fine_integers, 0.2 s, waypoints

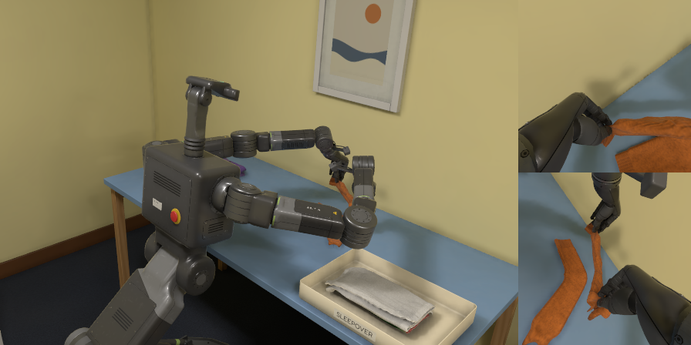R 589 -248 912, 0 0 -100, 89 46 0, 0, tips 15 41 126, 21 54 127, 3 51 126, -12 47 122, -28 49 110. L 712 -65 913, -1 0 -100, -100 1 1, 0, tips 15 -40 125, 20 -53 126, 3 -50 125, -13 -47 122, -28 -49 109. Base. Camera -794 -1153 1721, 64 66 -40, 73 -69 3
58887,-24820,91182,16263,26863,-8,0,1458,4137,12554,2088,5414,12661,265,5124,12579,-1242,4719,12191,-2797,4930,10965,71178,-6488,91277,22077,-22277,-108,0,1450,-4041,12457,2046,-5294,12633,317,-5019,12474,-1299,-4655,12202,-2799,-4866,10923,0,0,0

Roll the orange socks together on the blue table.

59073,-25565,91236,16504,26732,-1,0,1877,7655,10876,1930,3294,11712,456,4116,12017,-1238,4754,12181,-2785,5012,10960,71428,-7360,91246,21946,-22534,-3,11,1909,-7203,10875,1957,-3267,11780,482,-4324,12094,-1299,-4648,12202,-2790,-4863,10923,-2,14,-3
